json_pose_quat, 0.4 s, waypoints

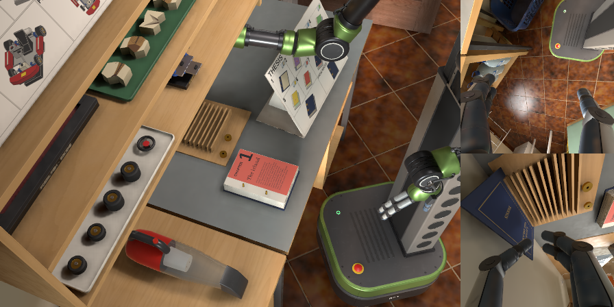R 689 -349 195, 38 31 -87, -65 76 -1, 15, tips 0 -17 146, 12 15 147, -12 15 146. L 137 222 118, 28 1 -96, -96 -3 -28, 126, tips 0 75 145, 12 -74 147, -12 -74 147. Base. Camera 670 798 1485, -4 -55 -84, -98 19 -8
{"right": {"position": [0.689, -0.349, 0.195], "rotation": [0.239, -0.338, 0.907, 0.083], "gripper": 0.015, "thumb": [0.000, -0.017, 0.146], "index": [0.012, 0.015, 0.147], "middle": [-0.012, 0.015, 0.146]}, "left": {"position": [0.137, 0.222, 0.118], "rotation": [0.101, -0.711, 0.689, -0.097], "gripper": 0.126, "thumb": [0.000, 0.075, 0.145], "index": [0.012, -0.074, 0.147], "middle": [-0.012, -0.074, 0.147]}, "base": [0.000, 0.000, 0.000]}

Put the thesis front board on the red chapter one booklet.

{"right": {"position": [0.728, -0.405, 0.189], "rotation": [0.184, -0.453, 0.872, 0.022], "gripper": 0.014, "thumb": [0.000, -0.017, 0.145]}}
